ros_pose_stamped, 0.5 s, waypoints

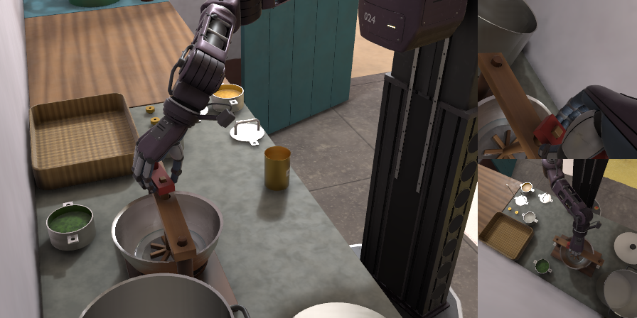R 663 43 199, 0 -5 -100, 100 9 -1, 29, tips 13 19 104, 13 61 105, 2 59 105, -10 57 102, -23 57 92. Base. Camera 993 802 782, -45 -70 -55, -84 55 -1
pose: {position: {x: 0.6626, y: 0.0430, z: 0.1994}, orientation: {x: 0.675, y: 0.738, z: -0.022, w: 0.017}}
gripper: {position: 0.0288}
thumb: {thumb_x: 0.0132, thumb_y: 0.0186, thumb_z: 0.1043}
index: {index_x: 0.0131, index_y: 0.0608, index_z: 0.1050}
middle: {middle_x: 0.0022, middle_y: 0.0592, middle_z: 0.1048}
ring: {ring_x: -0.0100, ring_y: 0.0570, ring_z: 0.1022}
little: {little_x: -0.0226, little_y: 0.0567, little_z: 0.0919}
base: {forward: 0.0000, left: 0.0000, turn_left: 0.000}

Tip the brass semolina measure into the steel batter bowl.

pose: {position: {x: 0.6616, y: 0.0429, z: 0.2338}, orientation: {x: 0.674, y: 0.738, z: -0.021, w: 0.017}}
gripper: {position: 0.0751}
thumb: {thumb_x: 0.0132, thumb_y: -0.0055, thumb_z: 0.1042}
index: {index_x: 0.0172, index_y: 0.0840, index_z: 0.1054}
middle: {middle_x: 0.0030, middle_y: 0.0837, middle_z: 0.1052}
ring: {ring_x: -0.0102, ring_y: 0.0837, ring_z: 0.1022}
little: {little_x: -0.0236, little_y: 0.0814, little_z: 0.0891}
base: {forward: 0.0000, left: 0.0002, turn_left: 0.000}
